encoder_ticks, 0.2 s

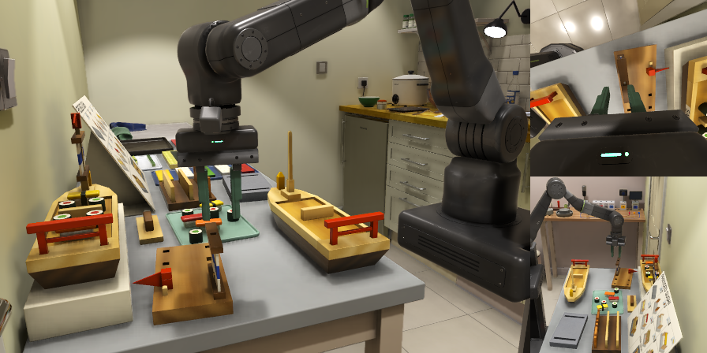R joints -99 45 66 0 69 -63, 30 594 137, 0 0 -100, 30 95 0, 32. Torso joints 480. Base. Camera -535 784 337, 88 -41 -25, -43 -90 -3
920,2565,2795,2047,2833,1326,32,480,0,0,2048

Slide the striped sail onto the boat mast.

923,2583,2778,2046,2827,1278,32,480,0,0,2048
